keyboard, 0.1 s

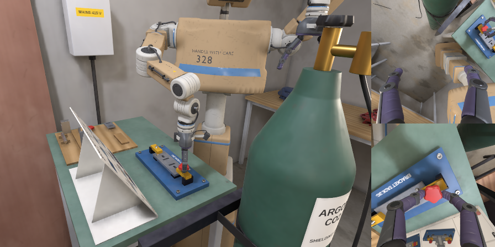R 13 478 729, 0 100 0, 3 0 -100, 32, tips 0 -24 146, 0 24 146. L 393 106 769, 0 100 0, -98 0 18, 126, tips 0 75 146, 0 -74 147. Base. Camera 560, 2 39 92, 100 -4 0

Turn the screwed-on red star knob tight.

R> a1 w1 e1 x13 thumb 0 -6 1 index 0 8 1
